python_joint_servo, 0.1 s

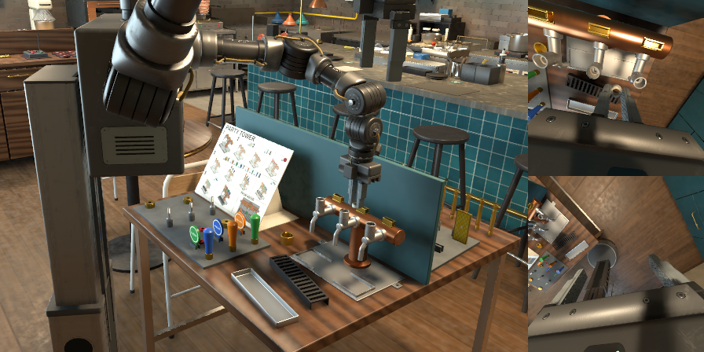R joints -21 147 45 103 -84 52 139, 436 -340 690, 0 0 -100, 0 -100 0, 110. L joints 87 11 -110 69 -70 5 -2, 591 134 246, -1 0 -100, 47 -88 0, 19. Torso joints 935. Base. Camera 140 -1113 817, 14 92 -36, 99 -15 2
right.servo_j([-0.369, 2.561, 0.782, 1.794, -1.457, 0.901, 2.432])
right.gripper.move(0.110)
left.servo_j([1.520, 0.185, -1.923, 1.211, -1.217, 0.083, -0.031])
left.gripper.move(0.019)
torso.move(0.935)
base.move(0.000, 0.000, 0.000)

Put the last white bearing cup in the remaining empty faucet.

right.servo_j([-0.370, 2.561, 0.785, 1.798, -1.455, 0.900, 2.439])
left.servo_j([1.517, 0.054, -1.970, 0.995, -1.200, 0.169, -0.096])
left.gripper.move(0.015)
torso.move(0.936)
base.move(0.000, 0.000, -0.001)
